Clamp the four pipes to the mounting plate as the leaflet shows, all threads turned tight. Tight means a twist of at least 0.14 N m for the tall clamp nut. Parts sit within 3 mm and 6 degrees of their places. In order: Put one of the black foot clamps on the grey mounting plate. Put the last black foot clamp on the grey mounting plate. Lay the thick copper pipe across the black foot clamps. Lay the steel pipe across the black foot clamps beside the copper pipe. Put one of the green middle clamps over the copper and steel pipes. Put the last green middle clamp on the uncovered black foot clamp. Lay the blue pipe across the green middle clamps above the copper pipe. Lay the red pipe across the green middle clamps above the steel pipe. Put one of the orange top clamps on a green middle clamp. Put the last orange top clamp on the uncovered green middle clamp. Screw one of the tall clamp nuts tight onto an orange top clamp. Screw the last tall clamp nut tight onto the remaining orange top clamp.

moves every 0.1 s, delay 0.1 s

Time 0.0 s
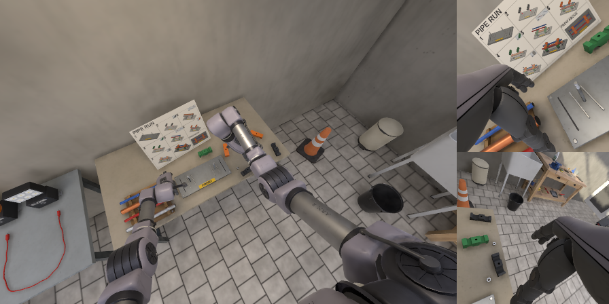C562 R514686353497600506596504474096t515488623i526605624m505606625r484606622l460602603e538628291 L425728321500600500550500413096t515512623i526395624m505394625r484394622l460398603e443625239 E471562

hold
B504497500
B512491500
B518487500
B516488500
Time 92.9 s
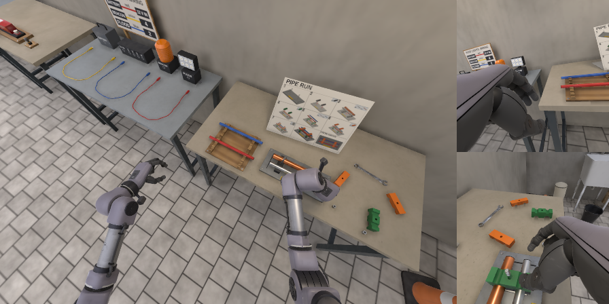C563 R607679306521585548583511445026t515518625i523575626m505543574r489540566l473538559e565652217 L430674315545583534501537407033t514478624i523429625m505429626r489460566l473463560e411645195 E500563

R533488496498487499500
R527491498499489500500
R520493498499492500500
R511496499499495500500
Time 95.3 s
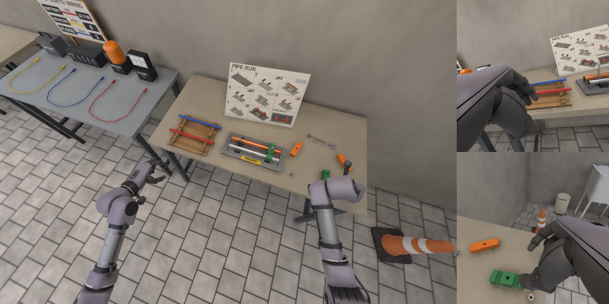C563 R621674304511586549592509463026t515518625i523575626m505543574r489540566l473538559e582649211 L430674315545583534501537407033t514478624i523429625m505429626r489460566l473463560e411645195 E500563

R502518506
R503530510
R503536513
R504539513
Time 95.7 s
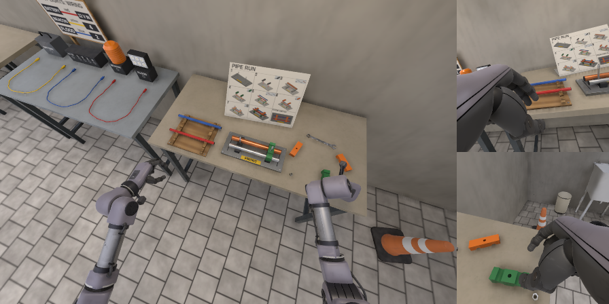C563 R622683307511586549592509463026t515518625i523575626m505543574r489540566l473538559e580650213 L430674315545583534501537407033t514478624i523429625m505429626r489460566l473463560e411645195 E500563

R503536512
R503530510
R502523508
R502512504
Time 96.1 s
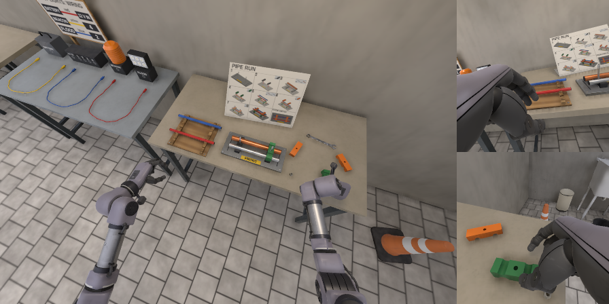C563 R623698313511586549592509463026t515518625i523575626m505543574r489540566l473538559e577650219 L430674315545583534501537407033t514478624i523429625m505429626r489460566l473463560e411645195 E500563

hold
R500500500
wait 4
R499499501
hold
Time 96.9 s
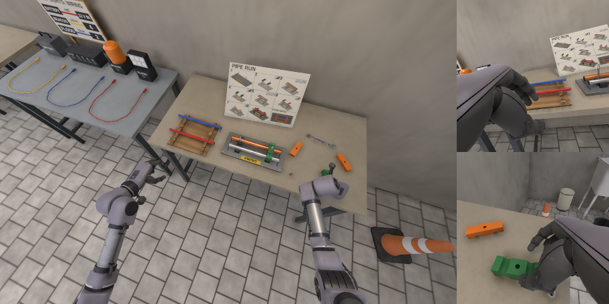C563 R623699313511586549592509463026t515518625i523575626m505543574r489540566l473538559e576650219 L430674315545583534501537407033t514478624i523429625m505429626r489460566l473463560e411645195 E500563

R499500500
hold
hold
R501508505
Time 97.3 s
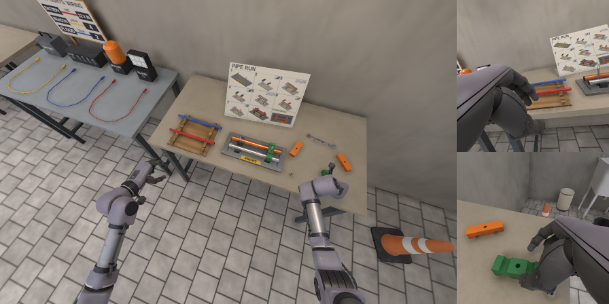C563 R623699313511586549592509463026t515518625i523575626m505543574r489540566l473538559e576650219 L430674315545583534501537407033t514478624i523429625m505429626r489460566l473463560e411645195 E500563

R502515510
R502517511
R502514509
R501511506
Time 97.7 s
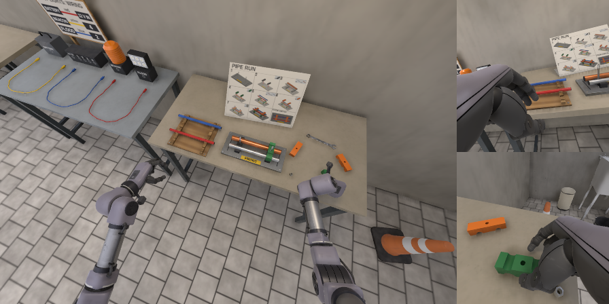C563 R624703316511586549592509463026t515518625i523575626m505543574r489540566l473538559e575649223 L430674315545583534501537407033t514478624i523429625m505429626r489460566l473463560e411645195 E500563

R501506504
R500503501
R500501500
hold
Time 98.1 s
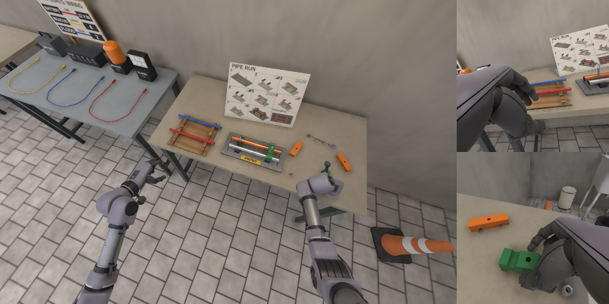C563 R624707318511586549592509463026t515518625i523575626m505543574r489540566l473538559e575649226 L430674315545583534501537407033t514478624i523429625m505429626r489460566l473463560e411645195 E500563

hold
Rt500502500i500498500
Rt500506500i500495500
Rt500509500i499492500
Rt500510500i499490500
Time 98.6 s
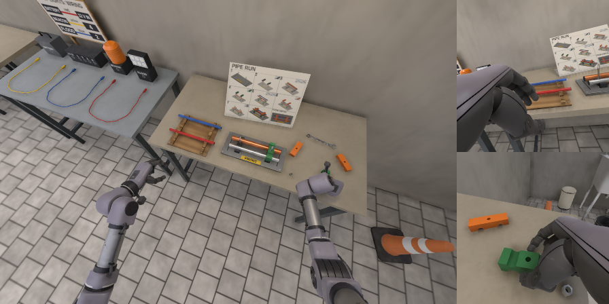C563 R624707318511586549592509463018t515524625i522570626m505543574r489540566l473538559e574649226 L430674315545583534501537407033t514478624i523429625m505429626r489460566l473463560e411645195 E500563

Rt500511500i499489500
Rt500503499i500496499
Rt501511496i499488495m500500498r500500497l500500499
Rt502520493i498480492m500500497l500500497
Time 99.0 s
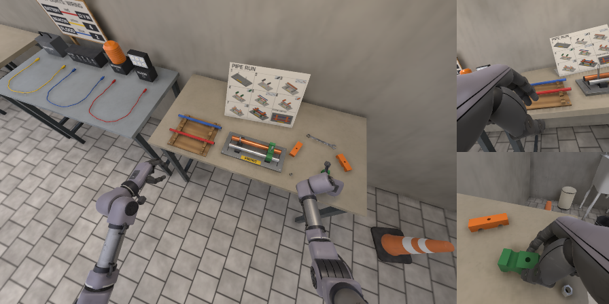C563 R624707318511586549592509463014t515526625i522567626m505543574r489540566l473538559e575649226 L430674315545583534501537407033t514478624i523429625m505429626r489460566l473463560e411645195 E500563

R500498500t503523493i498479492m500500497r500500497
R500489500t504524493i498478492m500500497r500500497l500500498
R501478500500499500500t505523493m500500497r500500497l500500498
R501464500500494500500m500500497r500500497l500500498
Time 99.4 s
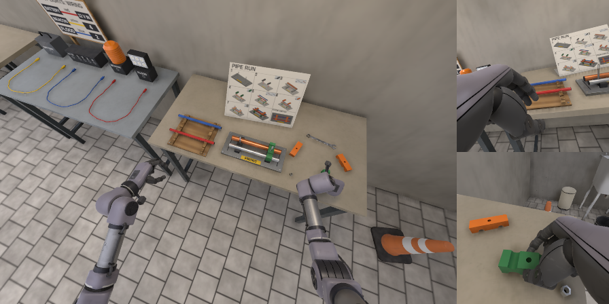C563 R624704318511586549592509463012t513528624i522565625m505543570r489540562l473538556e575649226 L430674315545583534501537407033t514478624i523429625m505429626r489460566l473463560e411645195 E500563

R501454501500488500500m500500497r500500497l500500498
R498453502500483500500
R495461504500480500500t506523493m500500497r500501497l500501498
R489474508500479500500
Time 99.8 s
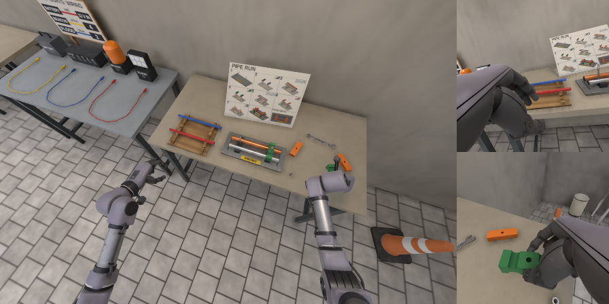C563 R623685319500586550598509484012t513528624i522565625m505544566r488540558l473538553e582648218 L430674315545583534501537407033t514478624i523429625m505429626r489460566l473463560e411645195 E500563

R484488511500480500500
R480495513501480500500m500501498r500501499l500501498
R479497513501480500500
R480497513500480500500
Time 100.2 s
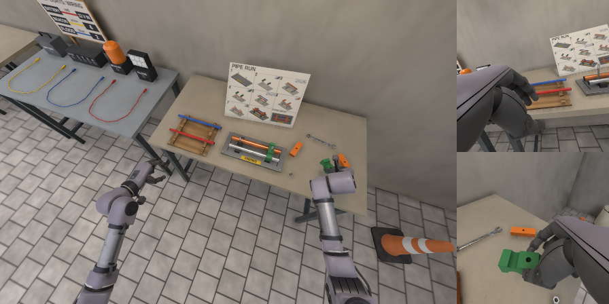C563 R615681323486586549599509512012t514528624i522566625m505544563r488542556l472540551e583648216 L430674315545583534501537407033t514478624i523429625m505429626r489460566l473463560e411645195 E500563

R480497513500480500500
R480497514500479500500
R480497513500480501500
R480497514501480501500
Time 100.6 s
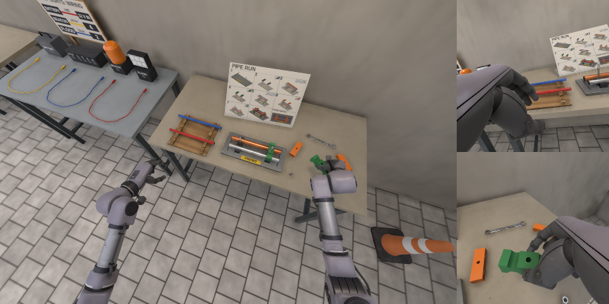C563 R606680328473586542591509540012t514528624i522566625m505545563r488542556l472540551e583648217 L430674315545583534501537407033t514478624i523429625m505429626r489460566l473463560e411645195 E500563

R480497514501480500500
R480497513500480500500
R480497513500480500500
R480497514500480500500
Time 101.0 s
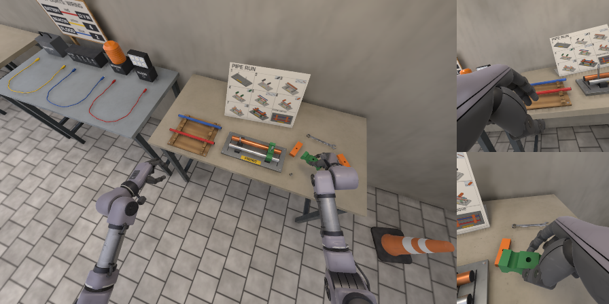C563 R598679333463586535578509561012t514528624i522566625m505545563r488542556l472540551e583648220 L430674315545583534501537407033t514478624i523429625m505429626r489460566l473463560e411645195 E500563

R480497514500480500500t506523492r500501500l500501500
R479497515500479501500
R480497514500480501500
R479497514500480500500
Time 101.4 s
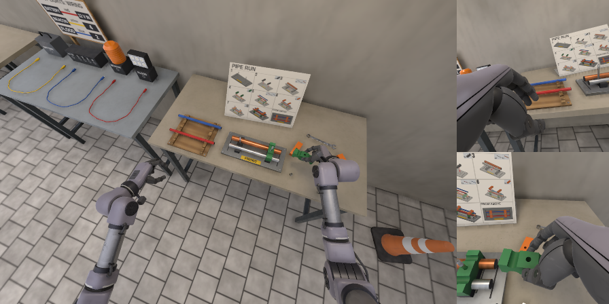C563 R588678339454586521555509583012t515528624i522566626m505545563r488543556l472540551e583646228 L430674315545583534501537407033t514478624i523429625m505429626r489460566l473463560e411645195 E500563

R479497514500480500500
R478497515500480500500
R479497514500480500500
R479497514500480500500
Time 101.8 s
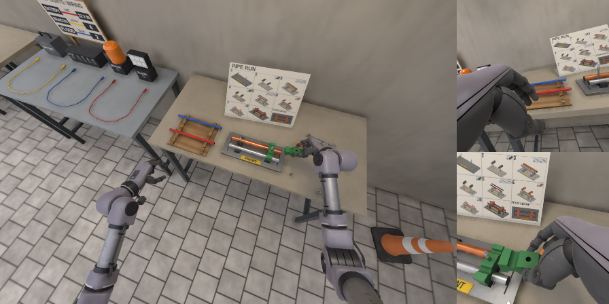C563 R579677344450586507529509595012t515528624i522566626m505545563r488543556l472541551e581643237 L430674315545583534501537407033t514478624i523429625m505429626r489460566l473463560e411645195 E500563

R479497514500480500500
R478497515500480500500
R479497514500480500500
R480497513500481500500
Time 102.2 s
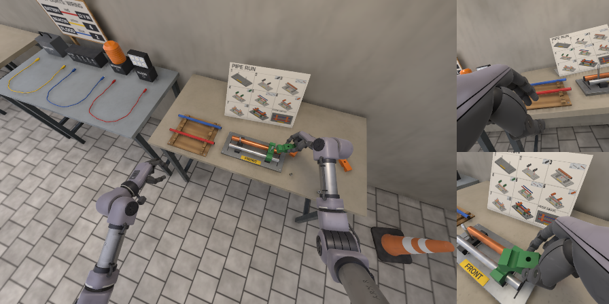C563 R570676349450586493501509600012t515528624i522566626m505545563r488543556l472541551e578638249 L430674315545583534501537407033t514478624i523429625m505429626r489460566l473463560e411645195 E500563

R483497512500484500500
R486498510500487500500
R489498507500490500500
R493499504500494500500
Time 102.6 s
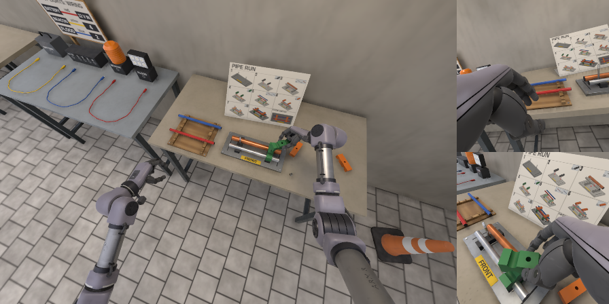C563 R564675353452586483481509598012t515528624i522566626m505545563r488543556l472541551e575632259 L430674315545583534501537407033t514478624i523429625m505429626r489460566l473463560e411645195 E500563

hold
hold
hold
hold
B500496506
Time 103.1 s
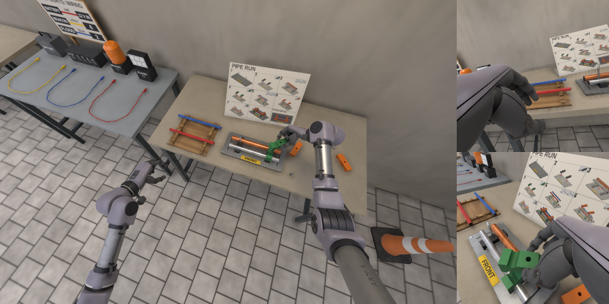C563 R563675353452586482479509597012t515528624i522566626m505545563r488543556l472541551e575631260 L430674315545583534501537407033t514478624i523429625m505429626r489460566l473463560e411645195 E500563

B500488515
B500478527
B501469538
B501461547
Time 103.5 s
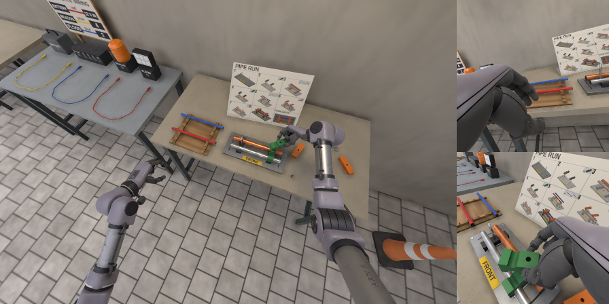C563 R563675353452586482480509597012t515528624i522566626m505545563r488543556l472541551e575631261 L430674315545583534501537407033t514478624i523429625m505429626r489460566l473463560e413645194 E500563

B502454556
Rt506522493i498477491 B502447565
B503441573
B503438577
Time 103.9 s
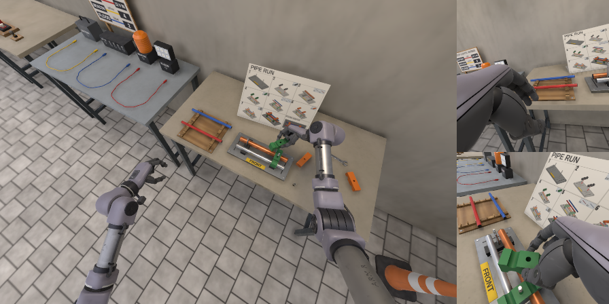C563 R563675353452586482480509597012t516528624i522566626m505545563r488543556l472541551e576631262 L430674315545583534501537407033t514478624i523429625m505429626r489460566l473463560e414645193 E500563

B504435581
B504434582
B505433583
B505432583
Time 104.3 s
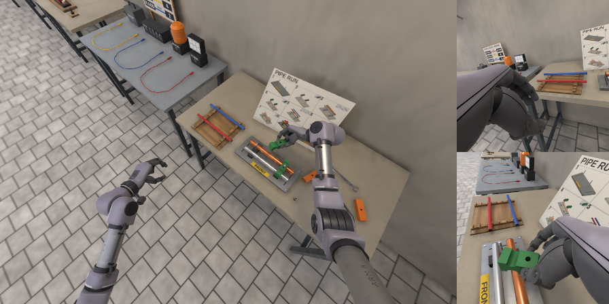C563 R563675353452586482479509597012t516528624i522566626m505545563r488543556l472541551e576631262 L430674315545583534501537407033t514478624i523429625m505429626r489460566l473463560e414645193 E500563

B504433582
Rt503522493 B503438577
B503444571
B503448565
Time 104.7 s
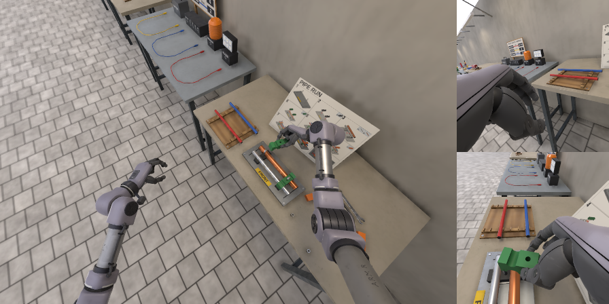C563 R563675353452586482479509597012t516528624i522566626m505545563r488543556l472541551e576631262 L430674315545583534501537407033t514478624i523429625m505429626r489460566l473463560e414645193 E500563

B502455556
B501462546
B501470537
B500479526
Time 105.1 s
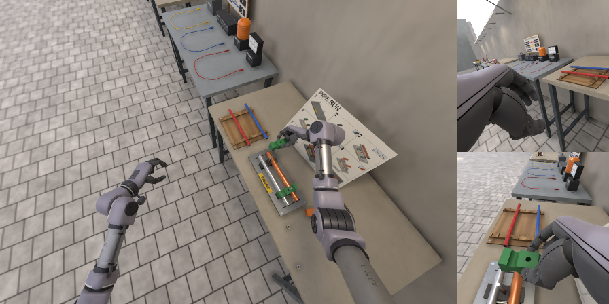C563 R563675353452586482479509597012t515528624i522566626m505545563r488543556l472541551e575631260 L430674315545583534501537407033t514478624i523429625m505429626r489460566l473463560e411645195 E500563

B500488516
hold
hold
hold
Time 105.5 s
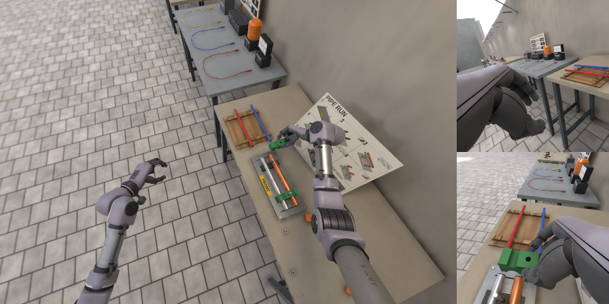C563 R563675353452586482480509597012t515528624i522566626m505545563r488543556l472541551e575631259 L430674315545583534501537407033t514478624i523429625m505429626r489460566l473463560e411645195 E500563

hold
hold
hold
R496500491
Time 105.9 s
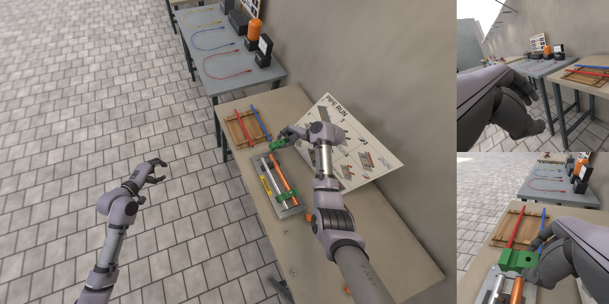C563 R563675353452586482480509597012t515528624i522566626m505545563r488543556l472541551e575631259 L430674315545583534501537407033t514478624i523429625m505429626r489460566l473463560e411645195 E500563

R493501481
R488503470500501500500
R487502467
R488503471500501500500
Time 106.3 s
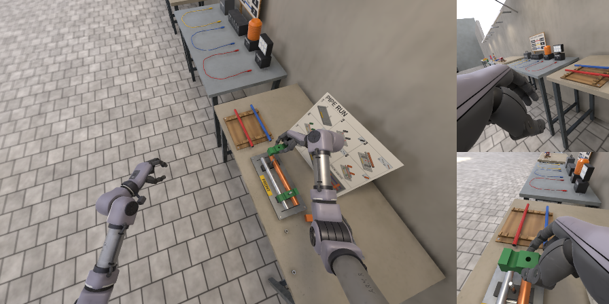C563 R559676343453586483481509598012t515528624i522566626m505545563r488543556l472541551e574640248 L430674315545583534501537407033t514478624i523429625m505429626r489460566l473463560e411645195 E500563

R491505478
R495506489
R498507496
R500506500
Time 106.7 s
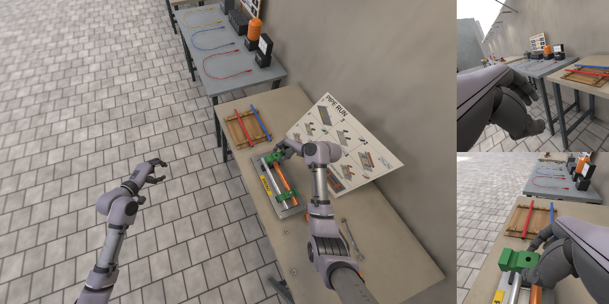C563 R557678337453586483481509598012t515528624i522566626m505545563r488543556l472541551e573643242 L430674315545583534501537407033t514478624i523429625m505429626r489460566l473463560e411645195 E500563

R500506500
R500505500
R500504500
hold
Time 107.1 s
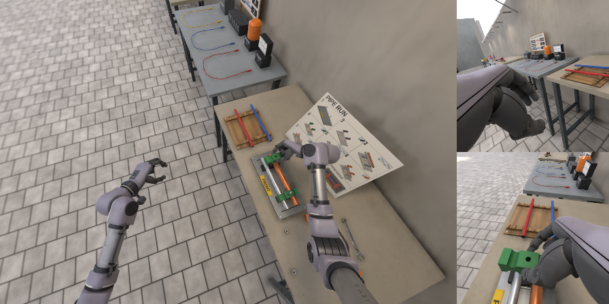C563 R557680337452586483481509598012t515528624i522566626m505545563r488543556l472541551e573643242 L430674315545583534501537407033t514478624i523429625m505429626r489460566l473463560e411645195 E500563

R500501500
hold
hold
R500508500
R500517500
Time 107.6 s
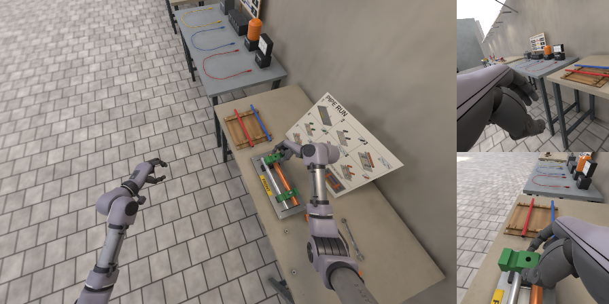C563 R557681337452586483481509598012t515528624i522566626m505545563r488543556l472541551e573643242 L430674315545583534501537407033t514478624i523429625m505429626r489460566l473463560e411645195 E500563

R500527500
R500531500
R500530500
R501524500
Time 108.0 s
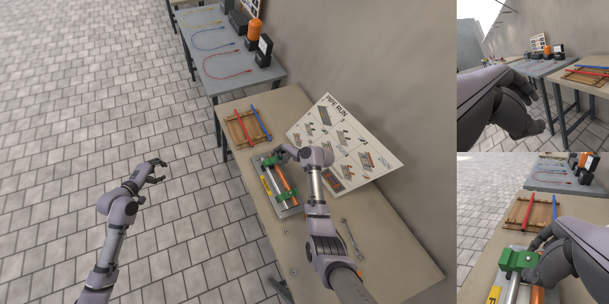C563 R557690337452586483481509598012t515528624i522566626m505545563r488543556l472541551e572643242 L430674315545583534501537407033t514478624i523429625m505429626r489460566l473463560e411645195 E500563

R501516500
R500509500
R500504500
hold
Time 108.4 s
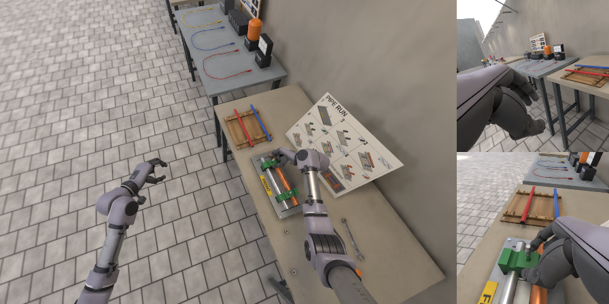C563 R557698337452586483481509598012t515528624i522566626m505545563r488543556l472541551e571643243 L430674315545583534501537407033t514478624i523429625m505429626r489460566l473463560e411645195 E500563

hold
Rt502511497i499488496 Lt501497500i500503500m500504500
Rt499500500i500499500 Li500501500m500502499
Rt500499500i500501500 Lt501489498i500505499m500506498r500500498l500500498
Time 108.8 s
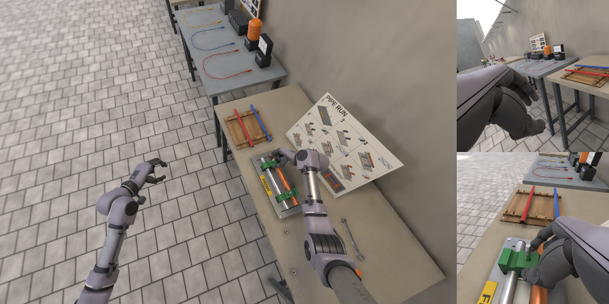C563 R557698337452586483481509598013t515527624i522566626m505545563r488543556l472541551e571643243 L430674315545583534501537407030t515476624i522431625m505431626r489460566l473463560e411645195 E500563

Lt500499500i500502500m500502500r500500501l500500499
Rt501500500i500501500 Lt500497500i500502500m500502500r500500501
Rt500499500 Lt501489498i500506499m500505499r500500498l500500499
Rt500495500i500504500m500500501 Lt500499500i500501500m500501500r500500499l500500501
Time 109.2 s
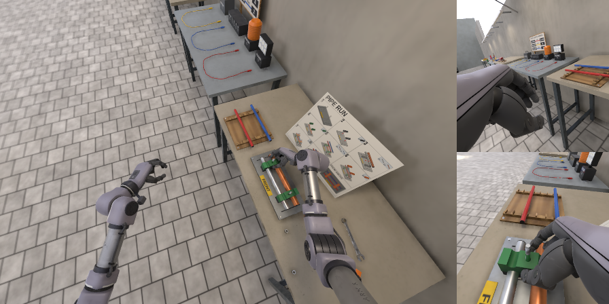C563 R557698337452586483481509598016t515525624i522568626m505545563r488543556l472541551e571643243 L430674315545583534501537407022t515471624i522434625m505434625r489460566l473463559e411645195 E500563

Rt500492500i501508500m500499505r500498504l500499504 Lt499505501i500498501m500498501r500500501
Rt500494500i501506500m500500506r500497506 Lm500496501
Rm500500506r500498507l500499504
Rm500500506r500499506l500499504
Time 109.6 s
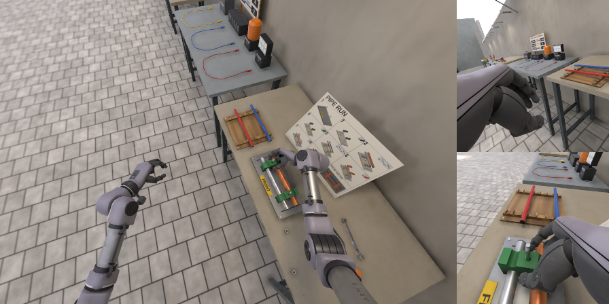C563 R557698337452586483481509598026t515518624i523575626m505544568r489540561l472540554e571643243 L430674315545583534501537407024t515472624i522433626m505434625r489460566l473463559e411645195 E500563

Ri500499500m500499505r500500502l500499504
R501495500r500500503l500499503 L496500503499500500500
R504486501l500499502 L490500507497500499500
R512475505 L484499511496501499500
